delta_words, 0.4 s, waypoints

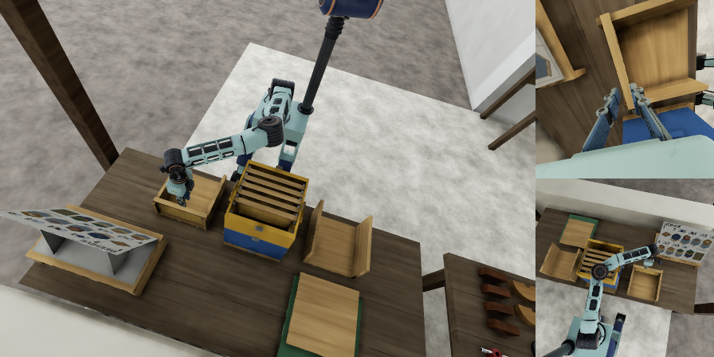R -204 1027 527, 1 100 1, 28 -1 96, 25. Base. Camera 1228, 12 83 54, 99 -15 0

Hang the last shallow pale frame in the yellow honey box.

R left 30 down 32 away 6 tipaway 0 B500500500
